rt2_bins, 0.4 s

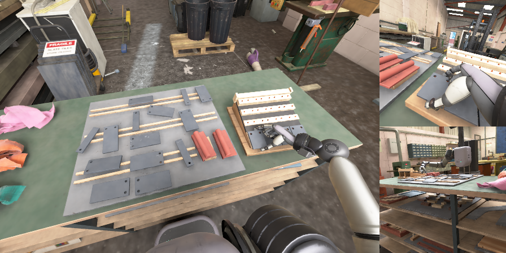R 349 -355 872, 25 65 -72, 97 -9 24, 48, tips 12 -2 105, 12 79 105, 5 38 53, -8 36 46. Base. Head -14 53. Camera 122 -21 1346, 59 -15 -80, -25 -97 0

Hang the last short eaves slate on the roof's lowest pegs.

0 128 128 128 128 128 128 84 128 124 128 128 132 128 128 128 128 128 128 128 128 128 128 128 128
